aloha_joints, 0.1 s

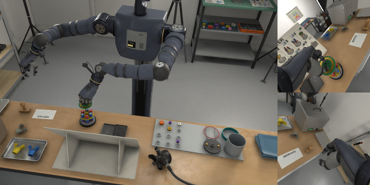R joints -8 72 21 115 44 -93 61, 439 -540 234, 0 0 -100, 64 -77 0, 11, tips 15 28 124, 15 65 125, 6 44 74, -10 40 66, -22 39 60. L joints 84 -1 -98 90 49 -65 85, 490 -186 159, -6 -15 -99, -94 34 0, 5, tips 15 -32 124, 16 -59 125, 7 -45 62, -11 -43 56, -22 -42 51. Torso joints 828. Base. Camera 1375 335 1112, -73 -18 -66, -26 96 3
[1.474, -0.015, -1.708, 1.573, 0.854, -1.143, 1.488, 0.05, 0.015, -0.032, 0.124, 0.016, -0.059, 0.125, 0.007, -0.045, 0.062, -0.011, -0.043, 0.056, -0.022, -0.042, 0.051, -0.131, 1.250, 0.375, 2.000, 0.771, -1.628, 1.065, 0.11, 0.015, 0.028, 0.124, 0.015, 0.065, 0.125, 0.006, 0.044, 0.074, -0.010, 0.040, 0.066, -0.022, 0.039, 0.060, 0.828, 0.000, 0.000, 0.000]

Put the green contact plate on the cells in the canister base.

[1.471, -0.026, -1.717, 1.561, 0.848, -1.149, 1.485, 0.00, 0.017, -0.050, 0.118, 0.019, -0.041, 0.119, 0.007, -0.045, 0.062, -0.011, -0.043, 0.055, -0.022, -0.042, 0.051, -0.131, 1.250, 0.375, 2.001, 0.771, -1.629, 1.065, 0.12, 0.015, 0.029, 0.124, 0.015, 0.065, 0.126, 0.006, 0.044, 0.073, -0.010, 0.040, 0.065, -0.021, 0.039, 0.059, 0.828, 0.000, 0.000, 0.001]
